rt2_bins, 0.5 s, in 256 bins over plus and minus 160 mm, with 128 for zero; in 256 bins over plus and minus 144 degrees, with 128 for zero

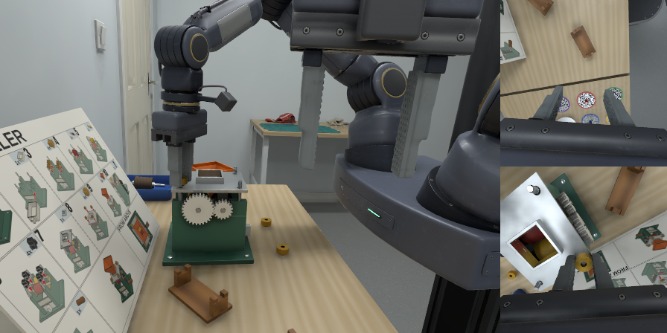R 520 -22 160, 1 0 -100, 46 89 0, 25. L 373 331 292, 0 0 -100, -96 27 0, 60. Base. Camera 490 553 345, -16 -95 -27, -99 15 6

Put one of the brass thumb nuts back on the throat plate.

0 128 128 128 128 128 78 228 128 128 128 128 128 128 117 128 128 128
